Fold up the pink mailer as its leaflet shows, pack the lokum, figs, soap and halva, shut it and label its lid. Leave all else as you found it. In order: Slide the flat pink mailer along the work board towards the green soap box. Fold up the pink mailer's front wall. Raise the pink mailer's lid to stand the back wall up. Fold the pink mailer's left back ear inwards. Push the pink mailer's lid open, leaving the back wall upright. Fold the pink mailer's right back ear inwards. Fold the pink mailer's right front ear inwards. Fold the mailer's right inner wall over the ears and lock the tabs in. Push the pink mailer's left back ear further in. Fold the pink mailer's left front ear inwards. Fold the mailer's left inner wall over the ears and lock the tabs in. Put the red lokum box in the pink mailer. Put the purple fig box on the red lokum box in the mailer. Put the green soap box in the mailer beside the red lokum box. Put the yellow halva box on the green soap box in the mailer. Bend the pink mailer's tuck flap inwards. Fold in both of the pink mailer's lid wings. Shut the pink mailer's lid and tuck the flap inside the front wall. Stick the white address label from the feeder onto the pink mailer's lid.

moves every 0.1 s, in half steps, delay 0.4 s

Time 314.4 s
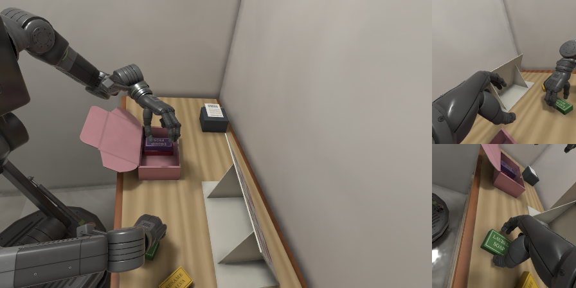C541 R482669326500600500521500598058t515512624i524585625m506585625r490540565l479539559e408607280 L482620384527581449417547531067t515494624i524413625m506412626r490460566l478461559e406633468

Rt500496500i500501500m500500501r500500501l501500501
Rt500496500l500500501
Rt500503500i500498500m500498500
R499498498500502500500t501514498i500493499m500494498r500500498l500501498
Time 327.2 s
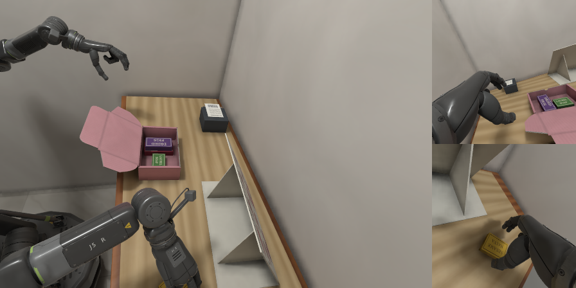C541 R509660304500600500573500431078t515500625i524594625m507593626r490540566l479539560e425616276 L426610456555581482419547464067t515494624i524413625m506412626r490460566l478461559e311621465

R495542496t500511500i500489500m500489500
R499546498t500503500i500499500m500499500
R500542500t500510500i499496500m500495499r500500498l500500498
R498532501t500502500i500498500m500498500r500501500l501500500
R498518501t500504500i500496500m500496500r500500499l501500500
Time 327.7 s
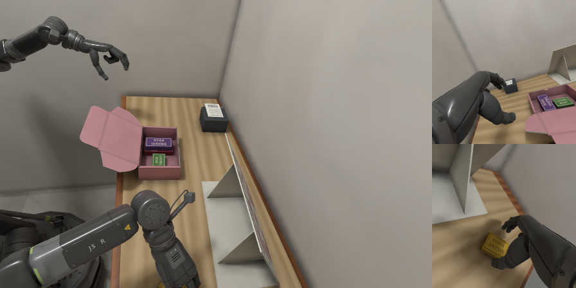C541 R508664303500600500573500431065t515506625i524586625m507586626r490540566l479539560e424618276 L426610456555581482419547464067t515494624i524413625m506412626r490460566l478461559e311621465

Rt501512498i500492499m500493499r500500498l500500498
Rt500499500i500499500m499500500r500500501l500500501
Ri500501500m500501500r500500501
Ri500502500m500502500l500500502
